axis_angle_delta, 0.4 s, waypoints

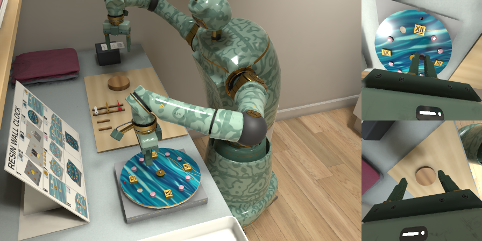R 502 -321 164, 1 0 -100, -92 40 -1, 80. L 536 370 110, -2 0 -100, 0 -100 0, 14. Base. Camera 676 1110 820, -25 -76 -60, -95 31 1

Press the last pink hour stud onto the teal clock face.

right position: 0.0 0.0 0.0
left position: 4.0 6.1 -2.1; rotation: 0.23 -0.97 0.00 0.5; gripper: 0.0
base: 0.0 0.0 0.0
